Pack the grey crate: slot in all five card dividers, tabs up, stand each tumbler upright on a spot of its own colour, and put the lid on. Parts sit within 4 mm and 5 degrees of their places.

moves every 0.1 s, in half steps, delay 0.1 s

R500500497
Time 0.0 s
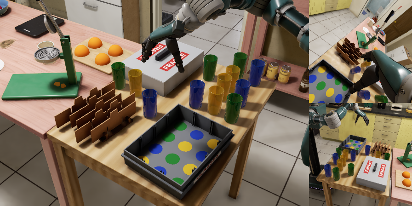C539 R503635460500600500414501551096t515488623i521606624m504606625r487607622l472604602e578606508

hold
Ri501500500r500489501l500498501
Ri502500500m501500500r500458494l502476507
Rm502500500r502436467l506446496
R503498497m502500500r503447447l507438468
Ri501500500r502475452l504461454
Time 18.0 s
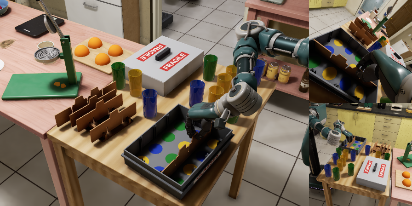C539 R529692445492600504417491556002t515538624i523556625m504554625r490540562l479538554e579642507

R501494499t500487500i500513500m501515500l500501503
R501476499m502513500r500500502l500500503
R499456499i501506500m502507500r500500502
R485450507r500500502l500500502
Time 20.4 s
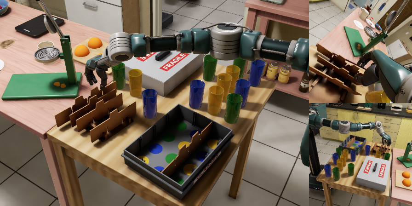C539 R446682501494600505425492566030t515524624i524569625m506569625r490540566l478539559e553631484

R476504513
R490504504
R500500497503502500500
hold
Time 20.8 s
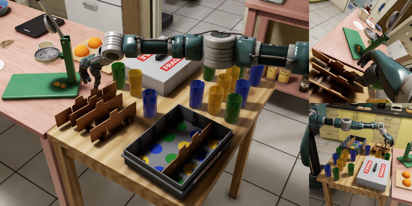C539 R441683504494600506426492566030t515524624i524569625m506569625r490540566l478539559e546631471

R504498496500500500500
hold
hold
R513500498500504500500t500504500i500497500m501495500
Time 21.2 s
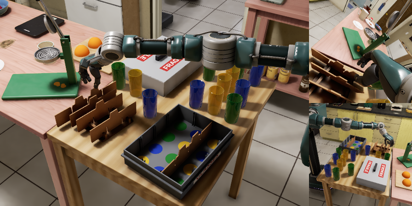C539 R441683504494600506426492567030t515524624i524569625m506569625r490540566l478539559e545631469

R520504500500506500500i500496500
R518514501500506500500m500495500
R510524498t500503501i500496501m500495500
R504530496t500503500i500496500m500495500
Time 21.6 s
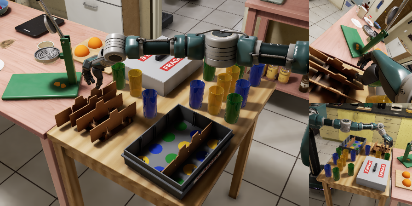C539 R444685504494600506428492569022t515528624i524565625m506564625r490540566l478539559e547632474

R504530496t500504500i500495500m500495500
R504520496t499505500i500494500m500494500
Ri500495500m500495500
Rt500504500i500495500m500494500
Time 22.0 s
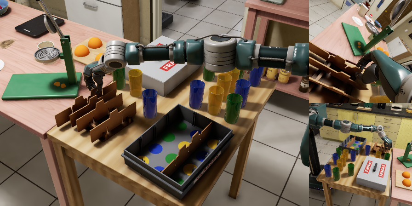C539 R443690504495600506428492569011t515532624i524559626m506557626r490540566l478539559e547635472

Rt500505500i500494500m500494500
Rt500505500i500495500
Rt500505500i500495500m500499500
Rt500502499i499498499m500498498
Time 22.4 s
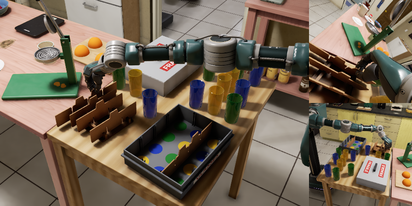C539 R443690504494600506428492569001t515537625i524553626m507552626r490540566l478539559e547635472

Rt501513495i498494497m499492496r500500499l501500499
Rt503524489i497489494m498486492r500500497l501500497
Rt504532484i496485493m498484491
Rt504530485r500500497
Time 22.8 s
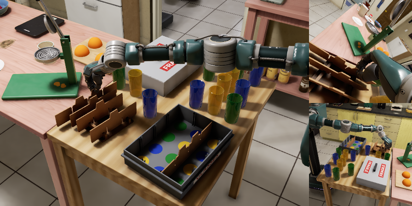C539 R443690504495600506428492569000t515539624i524551625m508551625r490540564l479539558e547635472

Rr500500497l501501497
Rm498484491
Ri499485493r500500497
R507498498r500500497l500500498
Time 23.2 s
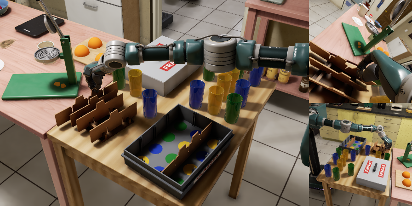C539 R443690504494600506428492569000t514539624i520552625m506551625r490540561l479540554e547635472

R508496497
R508496497
Ri502484493r500501498l500501498
hold
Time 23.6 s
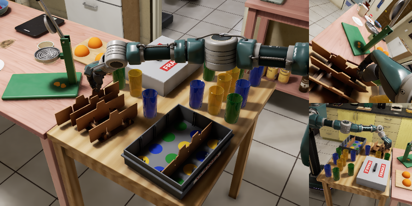C539 R444690504494600506428492569000t514539624i517552625m505551625r490540559l479540553e548635474

hold
Rt501530485l501498502
hold
Rm499486492
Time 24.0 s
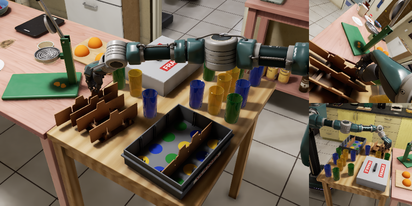C539 R444690504495600506428492569000t517538624i527550625m505550625r490541557l479540552e548635474

Ri492485492l501499502
hold
Rm498486492
hold
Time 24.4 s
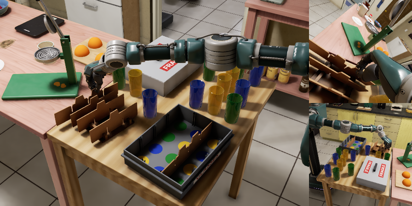C539 R444690504495600506428492569000t517538624i524550625m507550625r491541557l479538554e548635474

hold
hold
R504476496
R504454496
R506430497
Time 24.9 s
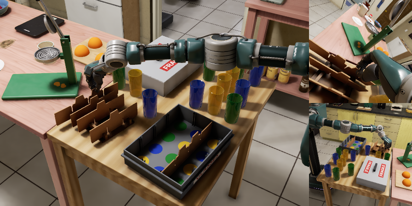C539 R444689504495600506428492569000t516539624i523551625m506550625r491541557l479538554e548634475

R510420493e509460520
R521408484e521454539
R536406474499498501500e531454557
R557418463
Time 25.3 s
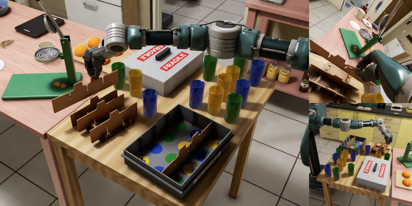C539 R446673503494600506428492569000t516538624i523551625m506550625r491541557l479538554e551626481

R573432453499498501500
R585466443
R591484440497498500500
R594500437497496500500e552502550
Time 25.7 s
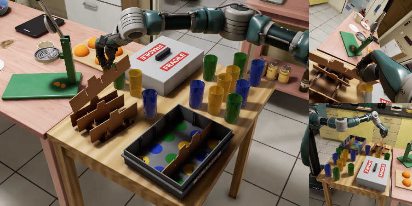C539 R459659494493600505428491568000t513539624i523550625m506551626r491541557l479538554e562621496

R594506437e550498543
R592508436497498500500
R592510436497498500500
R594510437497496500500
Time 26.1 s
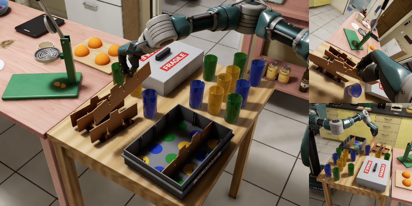C539 R479660482491600504426491567000t513539624i523550625m506551626r491541557l479538554e573621506

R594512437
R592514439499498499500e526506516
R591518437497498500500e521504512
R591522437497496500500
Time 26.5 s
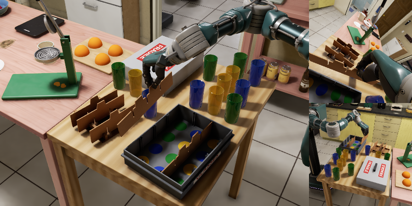C539 R498662469490599503425491566000t513539624i523550625m506551626r491541557l479538554e580623510

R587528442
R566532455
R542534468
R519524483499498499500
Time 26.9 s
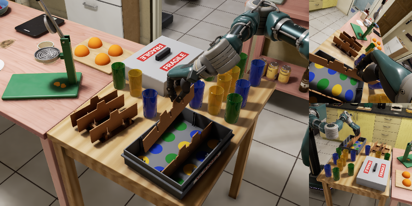C539 R515667459490599502424491565000t513539624i523550625m506551626r491541557l479538554e582626512

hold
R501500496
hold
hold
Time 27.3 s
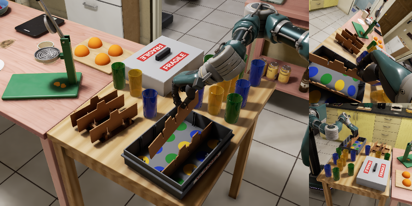C539 R517670457490600501424492564000t513539624i523550625m506551626r491541557l479538554e582628512

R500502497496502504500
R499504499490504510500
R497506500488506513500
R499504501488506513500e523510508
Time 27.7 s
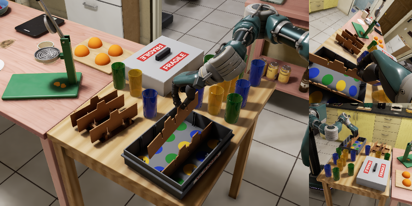C539 R517671456487599498425491565000t513539624i523550625m506551626r491541557l479538554e584629512

R499504499488506513500
R499506499490506513500
R499508499
R499508499
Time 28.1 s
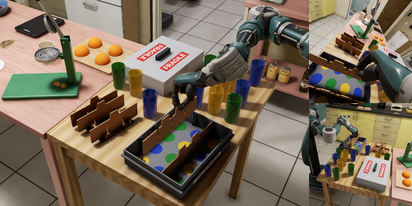C539 R516672457478597490429490569000t513539624i523550625m506551626r491541557l479538554e588632514

R500508497
R500510497
R501514496
R501516499
